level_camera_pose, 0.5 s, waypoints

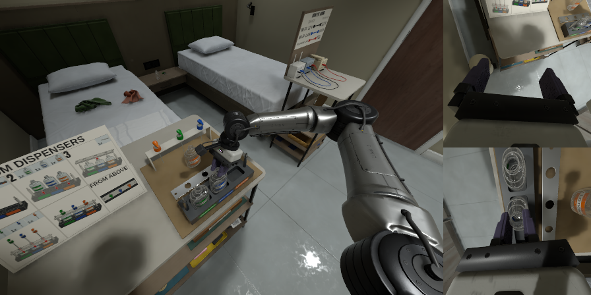R -9 470 328, -29 91 -28, -69 1 73, 22. L -394 297 -266, -15 63 76, 97 -7 25, 94. Base. Head -49 47. Camera 624, 0 74 68, 100 0 0
R498617332471591472431501573022 L402574184485563576597493525094 B500500500 E500500

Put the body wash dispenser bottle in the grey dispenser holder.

R498623332470591472432500573000
